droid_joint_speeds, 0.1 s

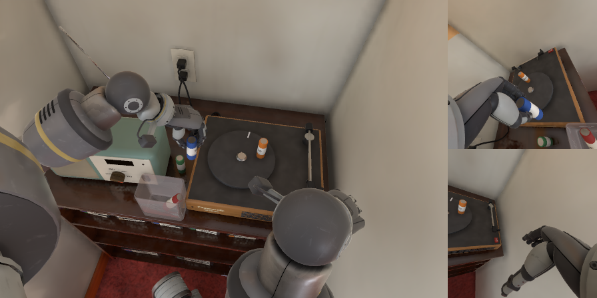R joints 14 -16 -35 123 -28 -107 19, 431 38 292, 0 0 -100, 100 0 0, 81, tips 13 -10 103, 18 89 104, 3 90 105, -11 90 102, -24 88 86. L joints -20 38 21 128 49 -74 -6, 376 343 210, -1 0 -100, -96 27 1, 13, tips 12 -25 104, 18 -53 106, 3 -49 105, -11 -45 102, -23 -48 92. Torso joints 331. Camera 204 1 741, 35 44 -83, 81 -59 2

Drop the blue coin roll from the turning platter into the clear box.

[0.01, 0.00, 0.01, -0.01, 0.01, 0.01, 0.00, 0.00, 0.000, 0.000, 0.000, 0.000, 0.000, 0.000, 0.000, 0.000, 0.000, 0.000, 0.000, 0.000, 0.000, 0.000, 0.000, -1.01, -0.51, 0.45, 0.50, -0.02, 0.45, -0.39, 1.00, 0.000, 0.000, 0.000, 0.000, 0.000, 0.000, 0.000, 0.000, 0.000, 0.000, 0.000, 0.000, 0.000, 0.000, 0.000, 0.000]
